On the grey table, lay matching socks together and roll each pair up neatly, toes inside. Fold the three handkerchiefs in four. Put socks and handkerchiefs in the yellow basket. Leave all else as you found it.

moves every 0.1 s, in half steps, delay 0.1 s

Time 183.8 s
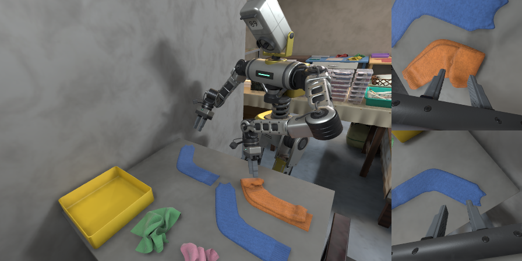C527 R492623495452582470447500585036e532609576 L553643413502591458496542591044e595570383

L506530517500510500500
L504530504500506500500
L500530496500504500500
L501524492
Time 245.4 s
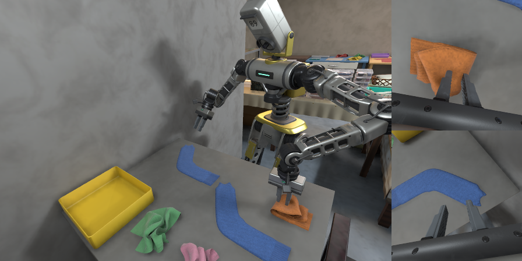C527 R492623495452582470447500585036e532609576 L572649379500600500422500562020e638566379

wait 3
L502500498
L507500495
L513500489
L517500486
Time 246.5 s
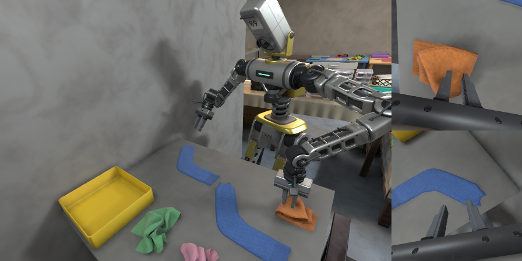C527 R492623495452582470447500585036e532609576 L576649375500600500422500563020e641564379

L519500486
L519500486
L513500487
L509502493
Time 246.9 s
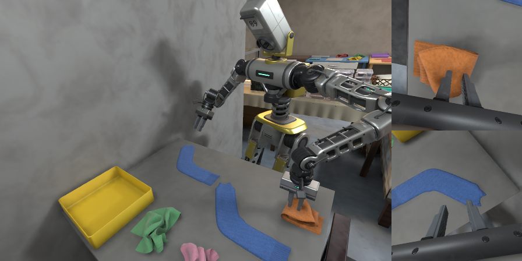C527 R492623495452582470447500585036e532609576 L580649372500600500422500562020e644562380

L504500496
hold
hold
hold
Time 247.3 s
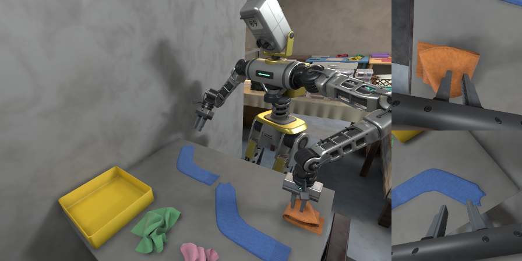C527 R492623495452582470447500585036e532609576 L581649371500600500422500562020e645561380

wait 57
L500494500
L500484500
L498472502
L496466502
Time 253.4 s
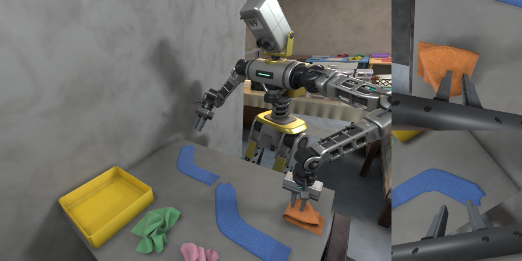C527 R492623495452582470447500585036e532609576 L581648371500600500422500563020e645560380

L496474504494498495500
L496490504489498487500
L493500505486500481500
L491502505484500478500
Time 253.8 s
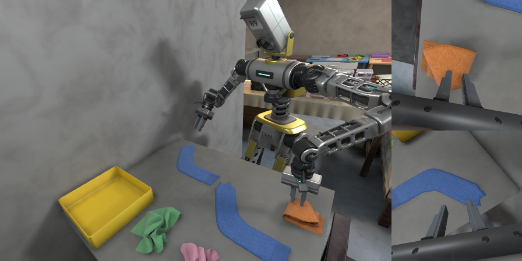C527 R492623495451582470447500585036e532609576 L581643371505600496422506562020e645560380

L491500507482500478500
L491500507482500478500
L491502509482500478500
L491504509482500478500
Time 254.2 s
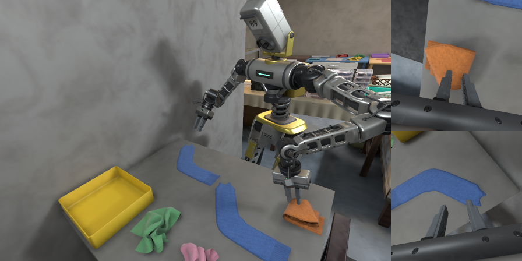C527 R492623495451582470447500585036e532609576 L579643373520597484424526560020e636566378

L491502507486500483500
L493500505491500489500e470508499
L498500502
hold
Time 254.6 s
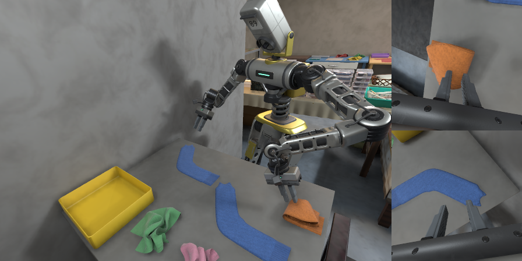C527 R492623495452582470447500585036e532609576 L577643374533591474428542556020e627571378

hold
L500506500500500500534
L502512502
L504522502
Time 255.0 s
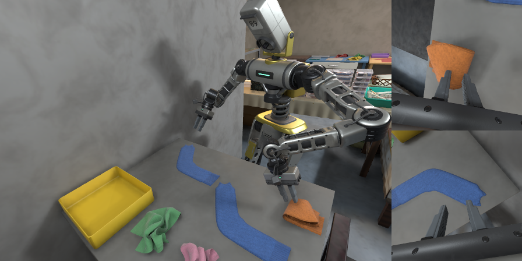C527 R492623495452582470447500585036e532609576 L577643374533591474429542556022e627571378

L504530502
L506534499
L507532495
L507522495
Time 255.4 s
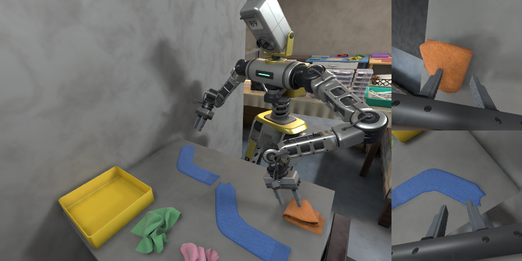C527 R492623495452582470447500585036e532609576 L578648375533591474429542556054e626573379

L505514494
hold
L502502500
hold
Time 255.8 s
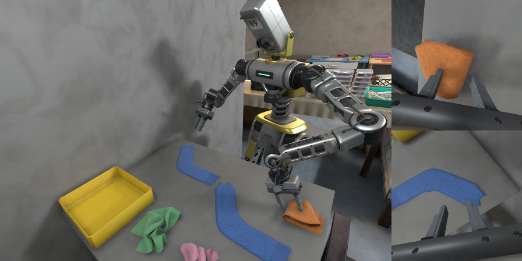C527 R492623495452582470447500585036e532609576 L579653374533591474429542556054e626574379

hold
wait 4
L500500500502500500497
hold
L500500498500500500497
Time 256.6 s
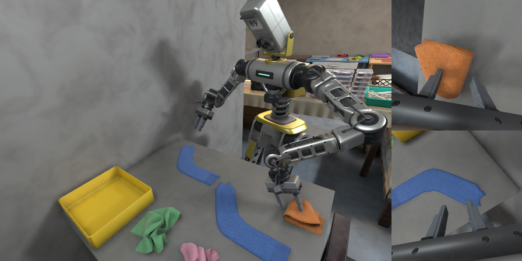C527 R492623495452582470447500585036e532609576 L579653374533591474429542556051e627574379

hold
L500500500500500500497
hold
L500500500500500500497
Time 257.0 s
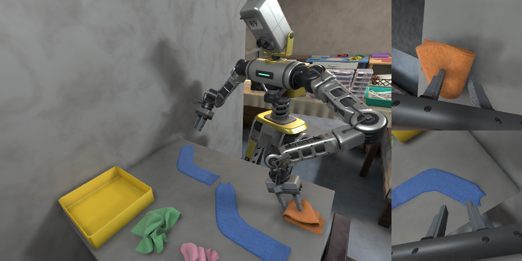C527 R492623495452582470447500585036e532609576 L579653374533591474429542556045e627574379

hold
L500500500500500500497
hold
L500502500500500500497
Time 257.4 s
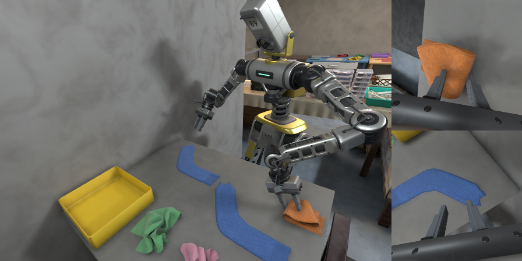C527 R492623495452582470447500585036e532609576 L579653374533591474429542556039e627574379

hold
L500500500500500500497
hold
L500500500500500500497
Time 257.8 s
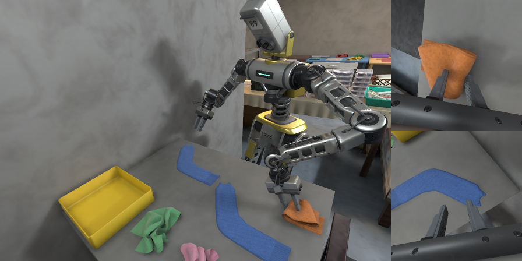C527 R492623495452582470447500585036e532609576 L579653374533591474429542556033e627574379

hold
L500502500500500500497
hold
L500500500500500500497
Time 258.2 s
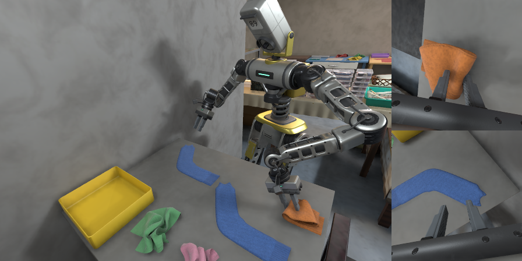C527 R492623495452582470447500585036e532609576 L579653374533591474429542556027e627574379

hold
L500500500500500500497
hold
L500502500500500500497
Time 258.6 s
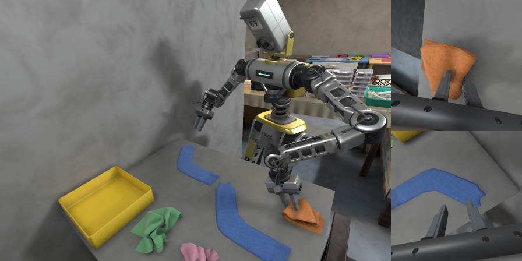C527 R492623495452582470447500585036e532609576 L579653374533591474429542556022e626574379

hold
L500502500500500500497
L500500500
L500500500500500500497
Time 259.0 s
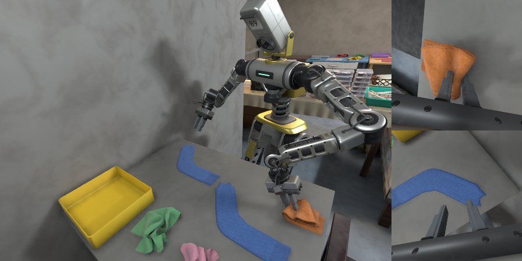C527 R492623495452582470447500585036e532609576 L579653374533591474429542556017e626574379

hold
L500502500502500500497
hold
L500500500500500500497
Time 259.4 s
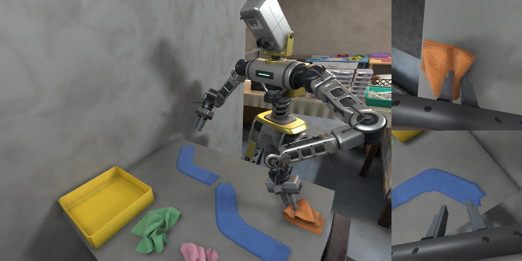C527 R492623495452582470447500585036e532609576 L579653374533591474429542556013e626574379

hold
hold
L500502500
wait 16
L498502502
L493502505
